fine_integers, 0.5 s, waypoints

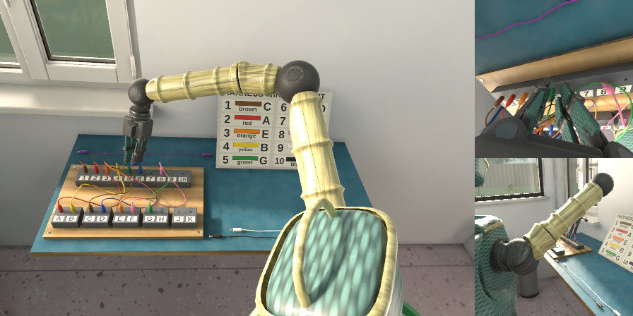R 818 -278 95, -5 34 -94, -99 -14 0, 18. Base. Camera 105 245 931, 37 -62 -69, -81 -58 10
81750,-27828,9514,-21828,18989,3863,1768,0,0,0

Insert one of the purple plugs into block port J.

88392,-27582,14835,-20125,21421,3022,3422,11,1,0
